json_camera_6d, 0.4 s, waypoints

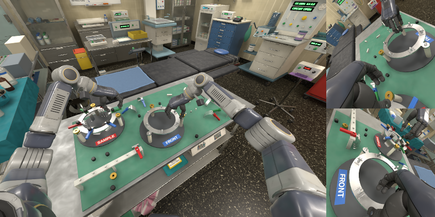R 67 40 679, 0 73 68, -100 -1 1, 41, tips 21 18 125, 24 74 125, 6 74 125, -10 40 66, -21 39 60. L -251 -4 627, 0 73 69, -82 39 -42, 40, tips 15 -19 124, 24 -74 125, 6 -74 125, -10 -40 66, -22 -39 60. Base. Camera 605, 0 -73 -68
{"right": {"position": [0.067, 0.040, 0.679], "rotation": [-0.015, 0.679, -0.734, -1.000, -0.012, 0.010], "gripper": 0.041, "thumb": [0.021, 0.018, 0.125], "index": [0.024, 0.074, 0.125], "middle": [0.006, 0.074, 0.125], "ring": [-0.010, 0.040, 0.066], "little": [-0.021, 0.039, 0.060]}, "left": {"position": [-0.251, -0.004, 0.627], "rotation": [0.576, 0.562, -0.594, -0.818, 0.395, -0.419], "gripper": 0.040, "thumb": [0.015, -0.019, 0.124], "index": [0.024, -0.074, 0.125], "middle": [0.006, -0.074, 0.125], "ring": [-0.010, -0.040, 0.066], "little": [-0.022, -0.039, 0.060]}, "base": [0.000, 0.000, 0.000]}

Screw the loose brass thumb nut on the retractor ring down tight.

{"right": {"position": [0.074, 0.023, 0.698], "rotation": [-0.014, 0.670, -0.742, -1.000, -0.006, 0.013], "gripper": 0.036, "thumb": [0.014, 0.022, 0.124], "index": [0.024, 0.074, 0.125], "middle": [0.006, 0.074, 0.125], "ring": [-0.010, 0.040, 0.065], "little": [-0.021, 0.039, 0.060]}, "left": {"position": [-0.251, -0.004, 0.628], "rotation": [0.570, 0.565, -0.596, -0.821, 0.391, -0.415], "gripper": 0.040, "thumb": [0.015, -0.020, 0.124], "index": [0.024, -0.074, 0.125], "middle": [0.005, -0.074, 0.125], "ring": [-0.010, -0.040, 0.066], "little": [-0.021, -0.039, 0.059]}, "base": [0.000, 0.000, 0.000]}
